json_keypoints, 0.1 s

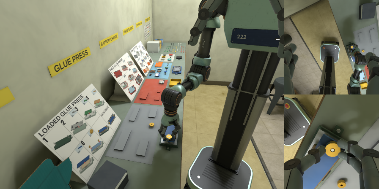R 431 -238 62, 0 0 -100, 86 -51 0, 21, tips 0 -19 145, 12 18 146, -12 18 146. L 623 -14 590, 0 0 -100, 0 -100 0, 126, tips 0 75 145, 12 -74 147, -12 -74 147. Base. Camera 953 44 663, -65 -56 -51, -63 78 -5
{"right": {"points": [431.7, -238.0, 181.7, 413.9, -227.8, 61.8, 448.9, -248.3, 61.7], "thumb": [0.0, -19.2, 145.3], "index": [11.5, 18.3, 146.1], "middle": [-11.5, 18.5, 146.3]}, "left": {"points": [623.1, -14.6, 710.4, 622.9, -87.4, 590.3, 623.0, 58.7, 590.6], "thumb": [0.0, 75.2, 145.4], "index": [11.5, -74.1, 146.5], "middle": [-11.5, -74.1, 146.5]}, "base": [0.0, 0.0, 0.000]}

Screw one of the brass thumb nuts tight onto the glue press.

{"right": {"points": [432.7, -237.7, 182.7, 425.8, -226.2, 62.7, 438.8, -248.8, 62.6], "thumb": [0.0, -4.3, 139.3], "index": [11.5, 7.4, 142.1], "middle": [-11.5, 6.8, 142.4]}, "left": {"points": [622.7, -15.0, 710.6, 622.5, -87.7, 590.4, 622.6, 58.4, 590.8]}, "base": [-0.2, 0.0, 0.000]}
